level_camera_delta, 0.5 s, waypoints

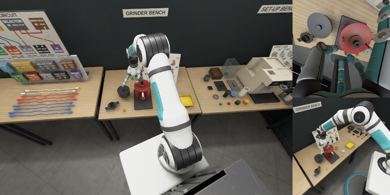R -88 749 700, 0 100 0, 84 0 -55, 35, tips 0 -25 146, 111 -37 130, 15 21 147, -15 21 147, -108 -35 133. Base. Camera 1007, 0 82 58, 100 0 0

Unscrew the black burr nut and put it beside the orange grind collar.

R555515528500558499502t500499500i501500499m500501501r500501500l497499497 B500500500
